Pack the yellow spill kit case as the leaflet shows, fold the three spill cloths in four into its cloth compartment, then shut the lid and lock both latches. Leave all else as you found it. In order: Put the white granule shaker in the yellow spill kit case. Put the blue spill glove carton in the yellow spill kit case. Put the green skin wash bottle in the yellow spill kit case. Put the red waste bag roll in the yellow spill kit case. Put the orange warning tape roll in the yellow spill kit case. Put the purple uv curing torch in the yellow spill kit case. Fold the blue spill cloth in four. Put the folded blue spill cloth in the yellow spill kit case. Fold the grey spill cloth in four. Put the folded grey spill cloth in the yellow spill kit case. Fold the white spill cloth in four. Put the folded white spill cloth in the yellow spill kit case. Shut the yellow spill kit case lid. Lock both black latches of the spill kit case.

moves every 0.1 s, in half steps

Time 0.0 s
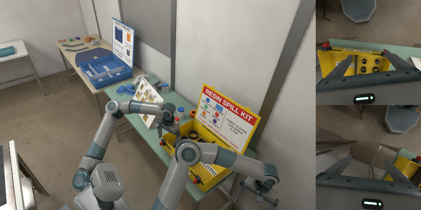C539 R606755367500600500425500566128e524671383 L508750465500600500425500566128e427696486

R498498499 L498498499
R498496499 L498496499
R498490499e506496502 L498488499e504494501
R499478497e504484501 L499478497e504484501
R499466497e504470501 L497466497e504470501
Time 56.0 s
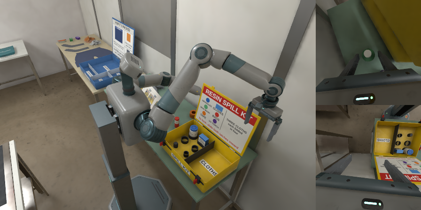C539 R619690429500600500452500588128e547605472 L593796545514587452404500471073e504713600

L501520485
L500510494
hold
hold
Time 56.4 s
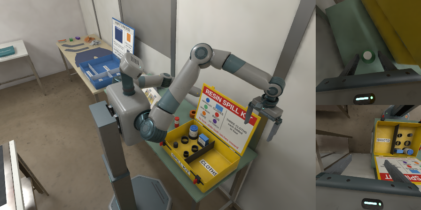C539 R619690429500600500452500588128e547605472 L594798544514587452404500471073e505715598

hold
L496496499500500500496
hold
L496496499500500500496
L498498499
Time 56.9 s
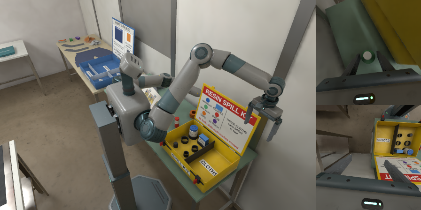C539 R619690429500600500452500588128e547605472 L594798544514587452404500471065e505715598

L498498499500500500496
hold
L498498499500500500496
hold
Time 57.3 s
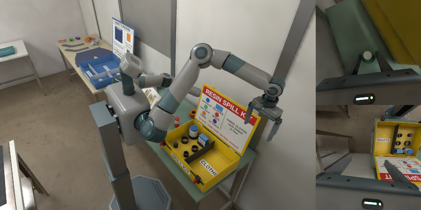C539 R619690429500600500452500588128e547605472 L594798544514587452404500471057e505715598

L498498499501500498496
hold
L496498499500500500496
hold
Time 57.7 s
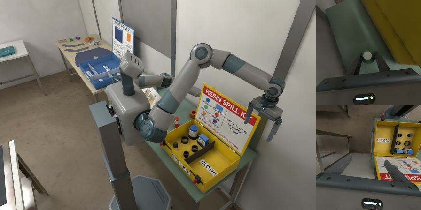C539 R619690429500600500452500588128e547605472 L594798543515587452404500471049e505715598

L496498499500500500496
hold
L498498499500500500496
hold
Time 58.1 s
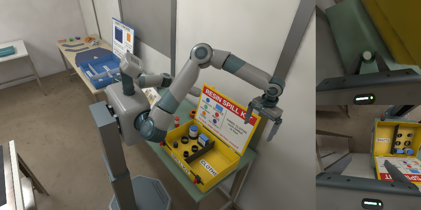C539 R619690429500600500452500588128e547605472 L594798543515587452404500471047e505715598

L498498499500500500496
hold
hold
L497492503500500500505
L495484507
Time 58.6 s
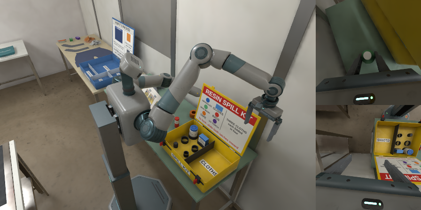C539 R619690429500600500452500588128e547605472 L594798544514587452404500471047e505715598

L493470514
L490456522
L490442530
L486434533
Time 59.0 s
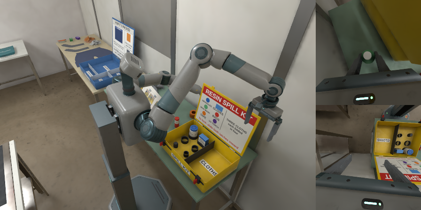C539 R619690429500600500452500588128e547605472 L593791547515587452404500471047e503712601

L485428537500502500500
L485426537
L484428539e486456527
L484428541
